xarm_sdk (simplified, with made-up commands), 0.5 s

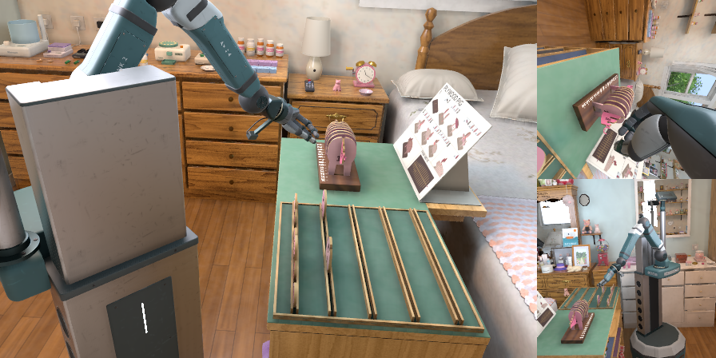R 2 -607 213, -57 -53 -63, 68 -73 -1, 9, tips 15 35 124, 21 59 125, 4 59 125. Base. Camera -781 222 706, 66 -57 -49, -64 -77 3
arm.set_servo_cartesian([2.4, -606.9, 213.1, -179.5, 51.0, 43.2])
arm.set_gripper_position(76)
arm.move_thumb(14.7, 35.3, 124.3)
arm.move_index(20.6, 59.2, 125.0)
arm.move_middle(3.9, 58.6, 125.3)
base.move(0.0, 0.0, 0.0)

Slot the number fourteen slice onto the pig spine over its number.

arm.set_servo_cartesian([-20.7, -577.4, 214.9, -179.0, 50.6, 41.1])
arm.set_gripper_position(73)
arm.move_thumb(14.6, 35.4, 124.2)
arm.move_middle(3.9, 58.6, 125.2)
base.move(-0.3, 0.0, 0.0)
